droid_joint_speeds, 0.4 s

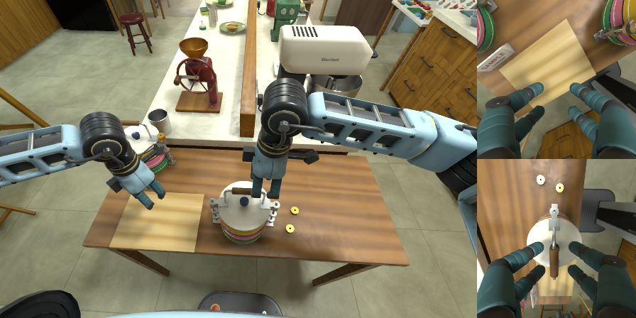R joints 81 29 -80 115 -94 95 84, 374 -32 264, -2 6 -100, -100 -3 1, 32, tips 19 -24 131, 19 24 131, -19 24 131, -19 -24 131. L joints 82 75 -94 131 -99 83 -67, 360 258 199, 0 0 -100, -55 -83 0, 33, tips 19 25 131, 19 -25 131, -19 -25 131, -19 24 131. Torso joints 811. Base. Head 4 53. Camera 128 7 683, 60 4 -80, 6 -100 0

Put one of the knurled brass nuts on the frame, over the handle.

[-0.38, 0.80, -0.05, 0.39, -0.25, -0.49, -0.41, 0.70, 0.000, 0.000, 0.000, 0.000, 0.000, 0.000, 0.000, 0.000, 0.000, 0.000, 0.000, 0.000, 0.00, 0.01, 0.00, 0.00, 0.00, 0.00, -0.01, 0.70, 0.000, 0.000, 0.000, 0.000, 0.000, 0.000, 0.000, 0.000, 0.000, 0.000, 0.000, 0.000, 0.000, 0.000, 0.000, 0.000, 0.00, 0.00]
